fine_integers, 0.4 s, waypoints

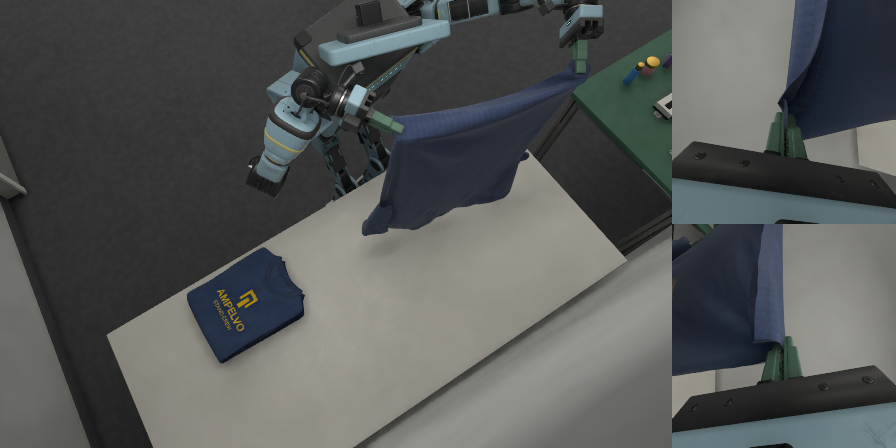R 447 -259 750, 88 41 -24, 23 8 97, 3. L 614 147 748, 67 -67 -31, -22 22 -95, 3. Base. Camera 804 -687 1623, -30 20 -93, 66 75 -5
44723,-25928,75029,11290,17253,13713,265,61361,14704,74752,-8607,20627,-14980,269,0,0,0

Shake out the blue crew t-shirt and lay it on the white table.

44616,-25876,70338,11274,17311,13707,0,61154,14647,69854,-8583,20660,-15000,0,2,1,0
